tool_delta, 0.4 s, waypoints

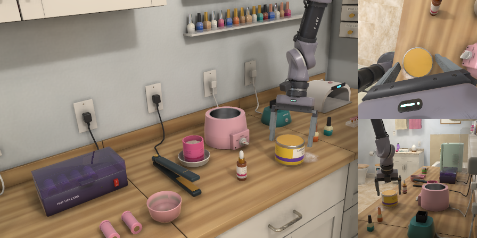R 327 478 962, -16 96 -24, -84 0 54, 110. Camera 553, -3 36 93, 100 8 0

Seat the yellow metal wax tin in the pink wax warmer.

R500500500500500501463
